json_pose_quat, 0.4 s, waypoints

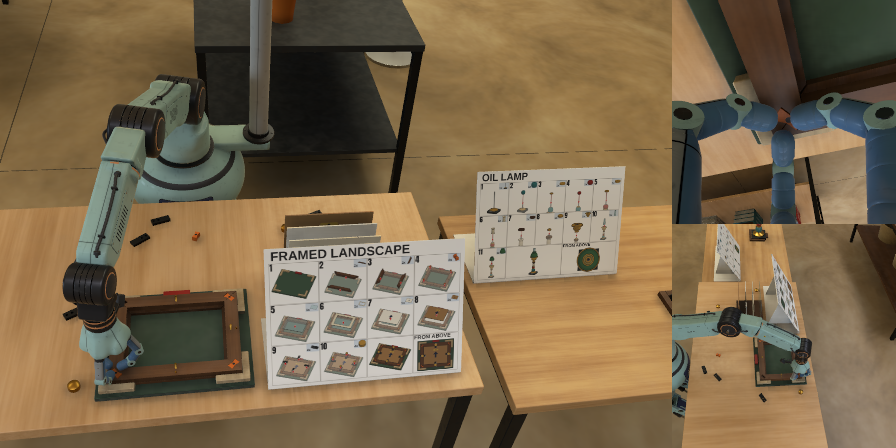R 644 -145 37, 4 3 -100, 70 71 5, 13, tips 0 -14 132, 13 7 132, -13 7 132. Base. Camera 1520 69 1221, -72 18 -67, 17 98 8
{"arm": {"position": [0.644, -0.145, 0.037], "rotation": [0.010, 0.379, 0.925, 0.022], "gripper": 0.013, "thumb": [0.000, -0.014, 0.132], "index": [0.013, 0.007, 0.132], "middle": [-0.013, 0.007, 0.132]}, "base": [0.000, 0.000, 0.000]}

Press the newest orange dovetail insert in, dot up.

{"arm": {"position": [0.648, -0.142, 0.040], "rotation": [0.002, 0.379, 0.925, 0.000], "gripper": 0.005, "thumb": [0.000, -0.010, 0.133], "index": [0.009, 0.005, 0.133], "middle": [-0.009, 0.005, 0.132]}}
